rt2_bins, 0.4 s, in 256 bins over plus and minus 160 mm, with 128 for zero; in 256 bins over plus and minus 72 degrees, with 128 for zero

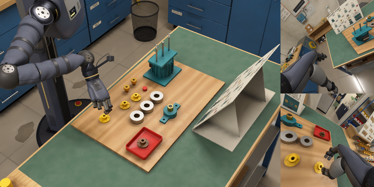R 402 -384 89, 1 0 -100, 71 -70 1, 32, tips 15 23 124, 24 70 125, 7 70 125, -10 40 66, -21 39 60. L 392 328 331, 0 0 -100, -99 17 0, 96, tips 15 12 123, 21 -106 124, 4 -106 125, -13 -107 122, -28 -104 102. Base. Camera 908 -1399 1261, -23 68 -70, 96 29 -3

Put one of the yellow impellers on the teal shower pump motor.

0 128 128 124 128 128 128 171 128 128 128 128 128 128 128 128 128 128 128 128 128 128 128 128 128 128 128 128 128 0 128 128 128 128 128 128 128 128 128 128 128 128 128 128 128 128 128 128
